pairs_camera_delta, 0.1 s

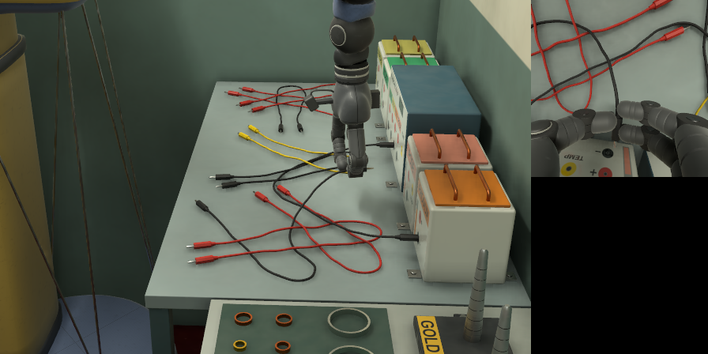R 159 -12 1428, 4 90 44, -8 -43 90, 1, tips 0 -15 158, 15 7 160, -15 10 160. Base. Camera 682, 0 -90 -43

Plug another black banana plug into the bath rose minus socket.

position x=+39 y=+31 z=+12 rotation rx=-0.6 ry=+4.5 rz=+1.4 grip=-1 thumb thumb_x=+0 thumb_y=+22 thumb_z=-14 index index_x=+0 index_y=-18 index_z=-12 middle middle_x=+0 middle_y=-18 middle_z=-11 | base forward=+0 left=+0 turn_left=+0.0
